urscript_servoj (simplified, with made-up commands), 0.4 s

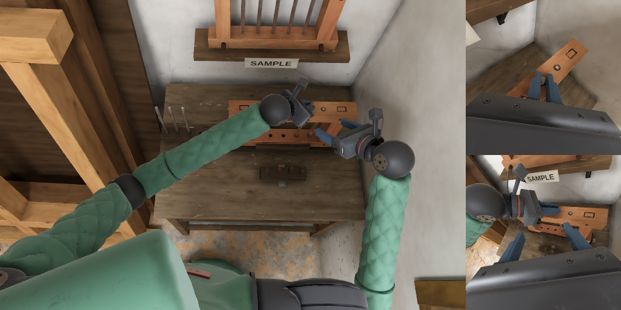R joints -11 24 25 138 60 -83 -12, 549 -390 421, 66 44 -61, 45 -88 -15, 78. L joints 33 0 -59 97 20 -64 13, 679 -357 310, 44 -62 -65, -81 -58 1, 11. Torso joints 945. Base. Camera 141 -118 1271, 35 0 -94, 2 -100 0
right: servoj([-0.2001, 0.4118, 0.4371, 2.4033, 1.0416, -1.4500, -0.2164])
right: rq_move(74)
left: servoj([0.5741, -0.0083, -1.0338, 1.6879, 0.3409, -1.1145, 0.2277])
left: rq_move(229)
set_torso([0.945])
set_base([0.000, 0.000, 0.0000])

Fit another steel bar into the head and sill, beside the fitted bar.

left: servoj([0.5732, -0.0068, -1.0337, 1.6871, 0.3423, -1.1142, 0.2266])
left: rq_move(190)
set_base([0.000, 0.000, 0.0003])
